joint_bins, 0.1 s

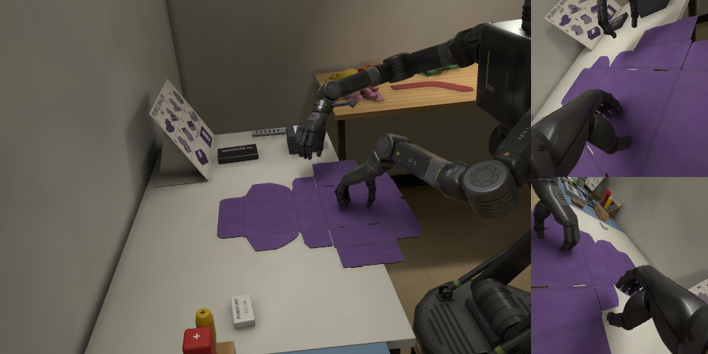R joints 58 51 -64 83 101 -41 -36, 562 -208 881, 13 25 -96, 62 73 28, 50, tips 15 14 125, 21 79 126, 4 79 125, -12 80 122, -27 82 109. L joints 59 31 -78 104 38 -60 40, 468 24 823, 1 0 -100, -81 59 -1, 50, tips 15 -14 124, 21 -79 126, 4 -79 126, -12 -80 122, -27 -82 109. Torso joints 301. Base. Camera 725 1232 1546, 0 -89 -45, -99 5 -10

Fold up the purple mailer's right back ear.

126 117 137 106 143 115 96 132 128 128 128 128 128 128 128 128 128 128 128 128 128 128 128 126 128 127 126 124 131 128 133 128 128 128 128 128 128 128 128 128 128 128 128 128 128 128 128 128 128 128
